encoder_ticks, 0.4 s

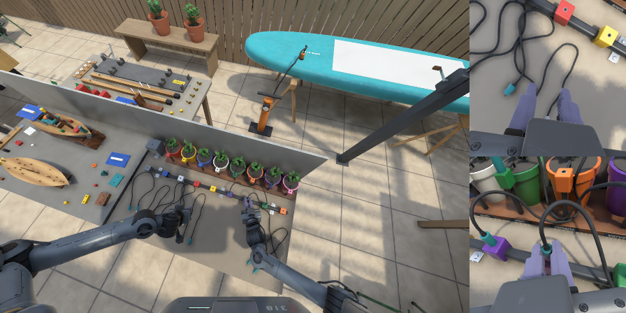R joints -10 17 -63 81 49 -11 24, 352 -73 65, 87 10 -49, 11 -99 0, 13. L joints 28 62 -85 121 -24 -58 108, 297 240 142, 34 0 -94, 0 -100 0, 30. Torso joints 624. Base. Head 0 66. Camera 220 0 954, 41 0 -91, 0 -100 0
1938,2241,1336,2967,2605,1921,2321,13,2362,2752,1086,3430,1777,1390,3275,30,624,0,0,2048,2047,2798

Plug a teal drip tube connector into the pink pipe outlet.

1936,2233,1340,2935,2584,1914,2337,0,2361,2756,1085,3435,1778,1388,3275,30,622,0,0,2048,2048,2798
